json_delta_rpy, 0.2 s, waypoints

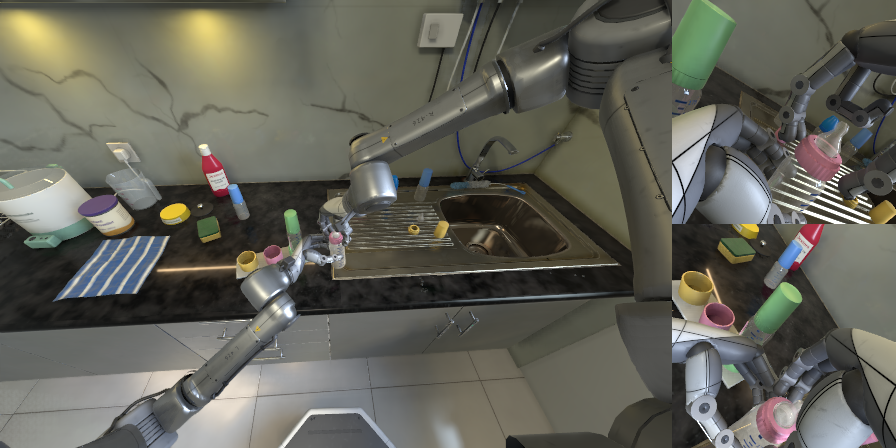R 552 -13 1010, -1 -7 -100, 77 64 -5, 47, tips 13 19 134, 26 82 135, 7 82 135, -11 43 71. L 550 -15 956, 19 -93 -31, -98 -20 0, 33, tips 15 -26 134, 25 -75 135, 7 -77 134, -11 -75 131. Camera 137 -2 1468, 71 -2 -70, -3 -100 0

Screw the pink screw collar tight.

{"right": {"position": {"x": -0.8, "y": 1.4, "z": 1.3}, "rotation": {"roll": 0.0, "pitch": 0.1, "yaw": -1.5}, "grip": 0.39, "thumb": {"thumb_x": 0.0, "thumb_y": 3.0, "thumb_z": 1.0}, "index": {"index_x": 0.0, "index_y": -5.0, "index_z": 0.0}, "middle": {"middle_x": 0.0, "middle_y": -5.0, "middle_z": 0.0}, "ring": {"ring_x": 0.0, "ring_y": 0.0, "ring_z": -0.6}}, "left": {"position": {"x": -0.1, "y": 0.3, "z": 0.1}, "grip": 0.18, "thumb": {"thumb_x": -1.0, "thumb_y": -40.1, "thumb_z": -16.0}, "index": {"index_x": -2.8, "index_y": 24.5, "index_z": -8.2}, "middle": {"middle_x": -0.4, "middle_y": 10.1, "middle_z": -3.2}, "ring": {"ring_x": 0.1, "ring_y": 6.8, "ring_z": -1.9}}}
